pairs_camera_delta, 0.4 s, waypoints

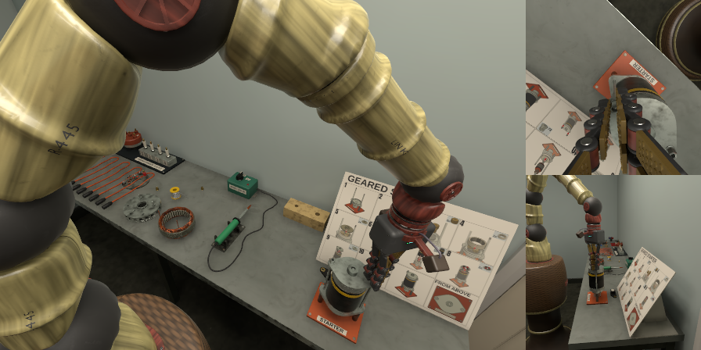R 250 223 555, -2 80 60, -97 13 -20, 6. Base. Camera 710, 2 -80 -60

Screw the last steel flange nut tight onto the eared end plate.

position x=+0 y=+0 z=-2 rotation rx=-1.6 ry=+40.9 rz=+30.9 grip=-6 | base forward=+0 left=+0 turn_left=+0.0
